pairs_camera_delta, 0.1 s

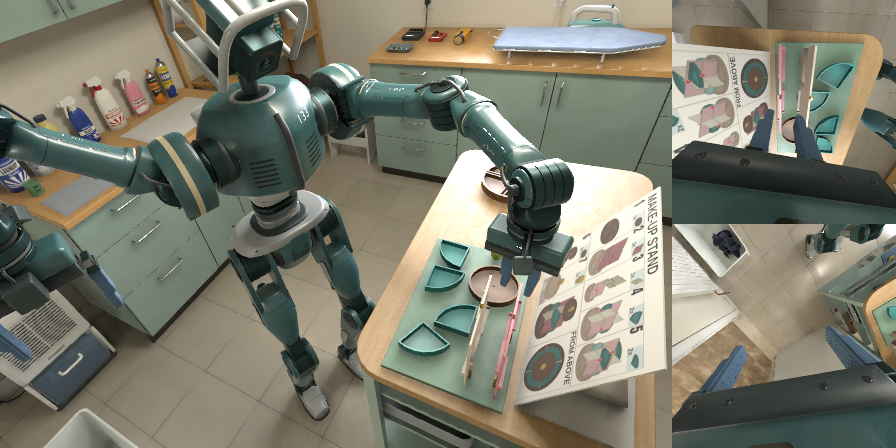R -359 134 529, 14 74 65, 78 -49 39, 110. L 308 100 665, 15 74 66, -76 -34 56, 29. Base. Camera 1667, -14 -74 -65

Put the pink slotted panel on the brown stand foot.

R: position x=+0 y=+0 z=+0 | L: position x=+8 y=+27 z=+15 rotation rx=-1.2 ry=-5.9 rz=-5.2
